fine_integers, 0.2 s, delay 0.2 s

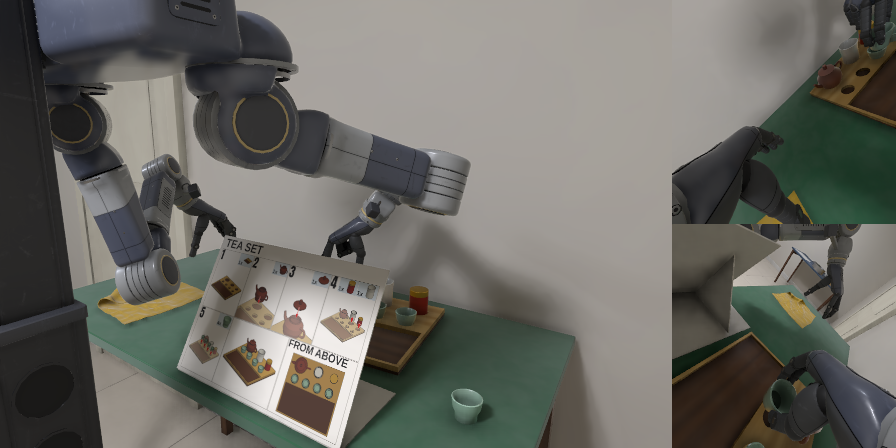R 521 -56 133, 0 0 -100, -30 95 0, 38, tips 15 20 124, 24 73 125, 7 74 125, -10 42 56, -22 41 51. L 422 289 156, 0 0 -100, -99 17 0, 96, tips 15 12 123, 21 -106 124, 4 -106 125, -13 -107 122, -28 -104 102. Base. Camera -285 -604 470, 79 57 -22, 58 -81 0
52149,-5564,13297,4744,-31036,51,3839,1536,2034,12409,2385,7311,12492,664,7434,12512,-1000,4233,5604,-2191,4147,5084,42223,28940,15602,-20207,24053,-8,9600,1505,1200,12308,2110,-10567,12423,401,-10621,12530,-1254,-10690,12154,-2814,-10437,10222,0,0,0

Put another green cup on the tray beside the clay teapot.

55243,2635,10584,5193,-30976,-21,2338,1643,3902,11972,2271,6375,12303,637,6368,12208,-1011,4253,5588,-2125,4163,5150,42250,28982,15557,-20213,24067,-30,9600,1504,1199,12308,2110,-10567,12423,401,-10621,12530,-1255,-10690,12154,-2815,-10437,10222,-3,-8,-1
